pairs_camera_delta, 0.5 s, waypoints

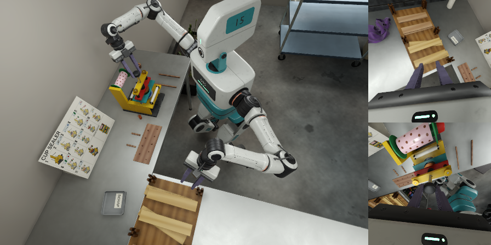R -273 -280 1173, 33 64 70, 71 -66 26, 39. L 18 258 884, -34 65 68, -84 -53 8, 41. Base. Camera 1209, -9 -45 -89

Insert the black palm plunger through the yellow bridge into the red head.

R: position x=+2 y=+12 z=+24 grip=-10 | base forward=+0 left=+0 turn_left=+0.0
